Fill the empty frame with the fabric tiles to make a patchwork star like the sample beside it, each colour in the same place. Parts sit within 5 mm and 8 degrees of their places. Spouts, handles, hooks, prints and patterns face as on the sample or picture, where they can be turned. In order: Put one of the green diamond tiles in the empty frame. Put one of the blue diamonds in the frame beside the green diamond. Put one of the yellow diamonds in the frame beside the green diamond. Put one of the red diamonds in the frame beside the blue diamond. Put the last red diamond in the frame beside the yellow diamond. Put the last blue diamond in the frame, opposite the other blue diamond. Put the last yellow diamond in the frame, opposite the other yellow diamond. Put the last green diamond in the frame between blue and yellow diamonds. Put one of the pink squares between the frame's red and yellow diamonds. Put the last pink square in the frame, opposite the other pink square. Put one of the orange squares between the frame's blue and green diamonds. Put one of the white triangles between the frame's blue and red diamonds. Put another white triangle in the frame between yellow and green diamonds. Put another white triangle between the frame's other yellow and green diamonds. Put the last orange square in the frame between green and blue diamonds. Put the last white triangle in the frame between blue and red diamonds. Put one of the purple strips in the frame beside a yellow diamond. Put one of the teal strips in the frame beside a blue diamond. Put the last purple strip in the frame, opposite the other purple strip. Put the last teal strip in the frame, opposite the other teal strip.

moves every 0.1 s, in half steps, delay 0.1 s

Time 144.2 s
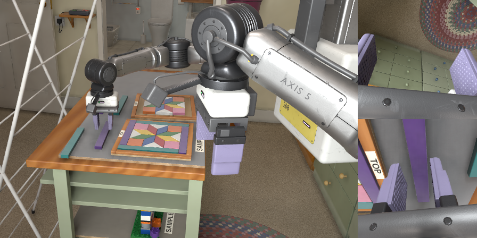C524 R445630515501600499400501497032e502582574 L518570372500600500484500599094e582555331

hold
R500500500
hold
R500502500
R500516500
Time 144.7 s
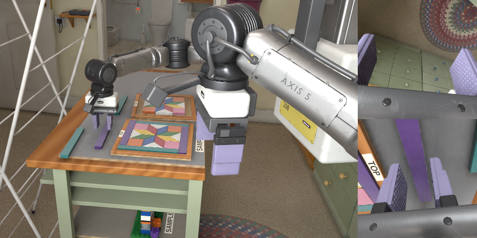C524 R445630515500600500400500500032e502582574 L518570372500600500484500599094e582555331

R500532500
R501534498
R501526498
R500512500
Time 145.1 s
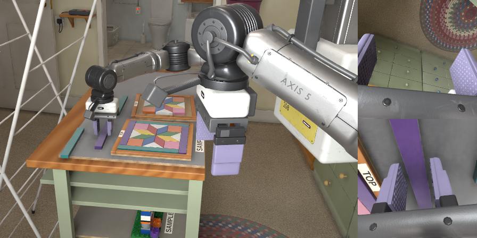C524 R445636515500600500400500500032e502585574 L518570371500600500484500599094e582555331

hold
R500500500
hold
R500500500500500500489
R500500500
hold
